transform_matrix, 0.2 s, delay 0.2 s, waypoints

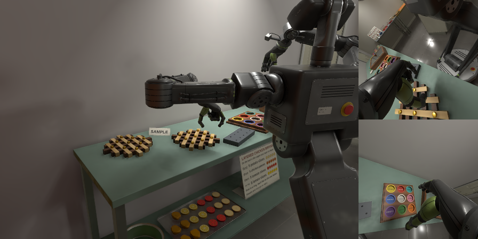R 463 -103 328, 1 0 -100, 100 0 1, 96, tips 15 -12 123, 21 106 124, 4 106 125, -13 107 122, -28 104 102. L 280 279 117, 0 1 -100, 11 99 1, 41, tips 15 -8 117, 15 -85 118, 6 -43 74, -10 -40 66, -22 -39 60. Base. Camera -663 638 484, 92 -21 -32, -22 -98 0
right matrix: 0.000 1.000 0.006 0.463 1.000 0.000 -0.003 -0.103 -0.003 0.006 -1.000 0.328; gripper: 0.096; thumb: 0.015 -0.012 0.123; index: 0.021 0.106 0.124; middle: 0.004 0.106 0.125; ring: -0.013 0.107 0.122; little: -0.028 0.104 0.102
left matrix: -0.994 0.111 0.003 0.280 0.111 0.994 0.010 0.279 -0.002 0.010 -1.000 0.117; gripper: 0.041; thumb: 0.015 -0.008 0.117; index: 0.015 -0.085 0.118; middle: 0.006 -0.043 0.074; ring: -0.010 -0.040 0.066; little: -0.022 -0.039 0.060
base: 0.000 0.000 0.000

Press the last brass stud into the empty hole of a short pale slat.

done
